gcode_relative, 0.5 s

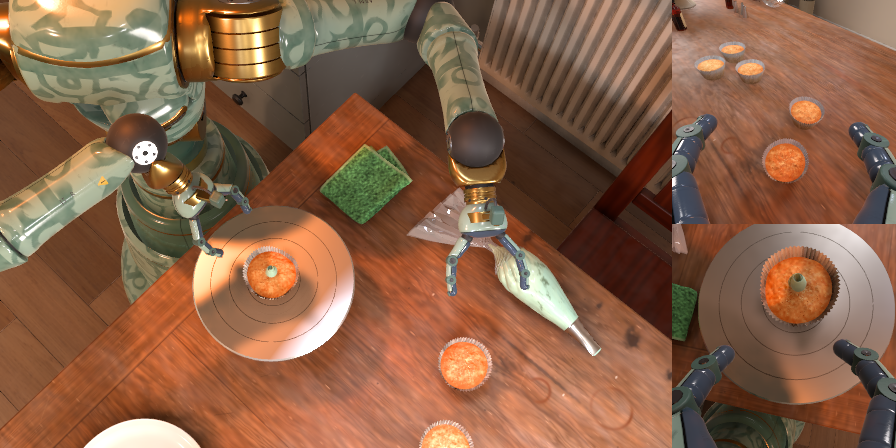R 256 138 167, 31 50 -81, 86 -51 1, 56, tips 0 -34 97, 0 33 97. L 354 447 202, 93 5 -36, 5 -100 0, 75, tips 0 43 96, 0 -43 97. Camera 606 264 1046, -37 1 -93, 4 100 -1

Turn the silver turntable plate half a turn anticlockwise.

T1 G91 G1 X-27.5 Y11.4 Z-14.2 A-6.5 B3.1 C13.5 S25.5
T1 M100 (thumb) 0.0 9.3 0.2
T1 M100 (index) 0.0 -18.3 0.2
